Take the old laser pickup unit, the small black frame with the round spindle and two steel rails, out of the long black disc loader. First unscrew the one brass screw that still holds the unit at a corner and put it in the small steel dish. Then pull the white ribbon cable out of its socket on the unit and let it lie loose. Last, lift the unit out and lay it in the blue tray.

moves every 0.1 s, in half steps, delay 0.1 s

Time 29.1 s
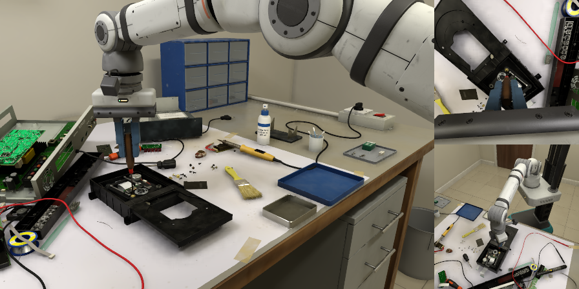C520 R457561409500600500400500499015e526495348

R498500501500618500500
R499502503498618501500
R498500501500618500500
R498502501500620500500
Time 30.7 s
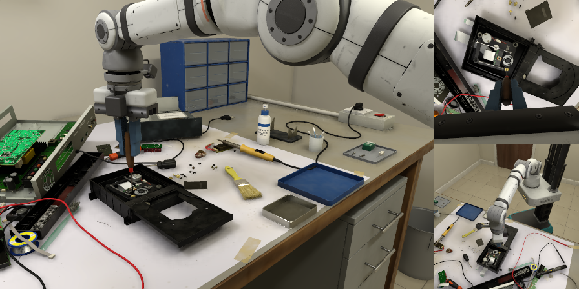C520 R457560410501600500592500461015e526497348

R504498499501620502500
R504502499501620502500
R502502499501618502500
R499500498500618500500
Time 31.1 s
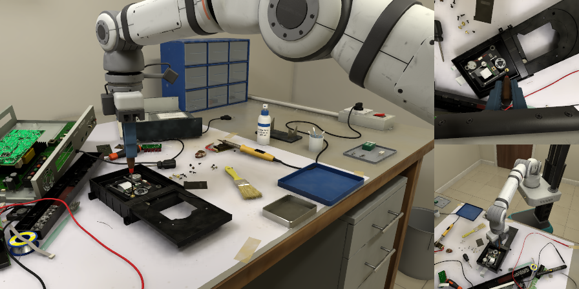C520 R457560410500600500528500404015e526495348

R499504498500612500500
R500510500500570500500
R500516500500518500500
R501518502500456500500
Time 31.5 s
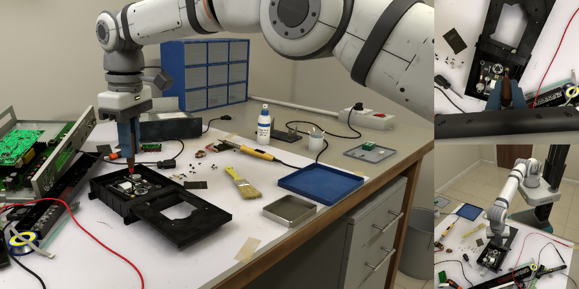C520 R457561410500600500465500406015e526495348

R501514504500406500500
R498514505499384498500
R497514503501380497500
R498514501502378499500
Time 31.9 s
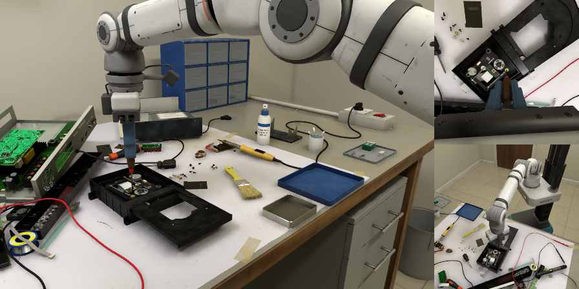C520 R457561410500600500530500405015e526496349

R499514503500378500500
R497514503499378498500
R496514501499378498500
R496514500501378497500
